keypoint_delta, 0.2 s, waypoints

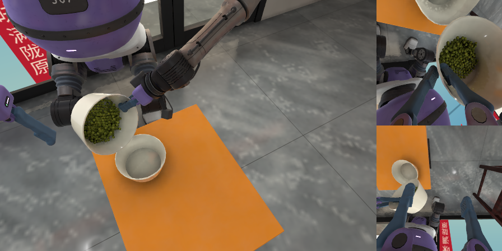R -306 385 213, 0 100 0, -98 0 -21, 100. L -173 551 429, -71 71 5, -32 -25 -91, 5. Camera 1159, 1 84 55, 100 -1 0

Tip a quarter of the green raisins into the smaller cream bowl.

R500500500 L513505492486483513482480505
